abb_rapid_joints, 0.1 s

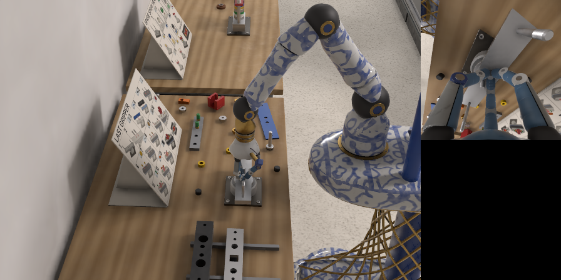R joints -15 27 3 119 -3 34 19, 440 114 938, 1 -1 -100, 100 0 1, 5, tips 0 -11 146, 8 5 146, -10 6 146. Torso joints 595. Base. Camera 423 1545 2142, 7 -80 -60, -100 -7 -2
MoveAbsJ [-14.8,27.1,2.6,119.1,-3.1,33.6,19.5], vmax, fine, tool0;
g_MoveTo 5.5;
Set_thumb [0.0,-10.9,145.7];
Set_index [8.3,5.0,146.1];
Set_middle [-10.0,5.8,146.1];
Set_torso [594.6];
Set_base [0.0,0.0,0.0];

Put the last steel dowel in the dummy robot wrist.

MoveAbsJ [-14.8,27.5,2.6,119.4,-3.2,33.0,19.5], vmax, fine, tool0;
g_MoveTo 8.4;
Set_thumb [0.0,6.7,134.9];
Set_index [-14.0,-7.9,129.3];
Set_middle [12.2,-9.0,129.1];
Set_base [0.1,0.0,0.0];
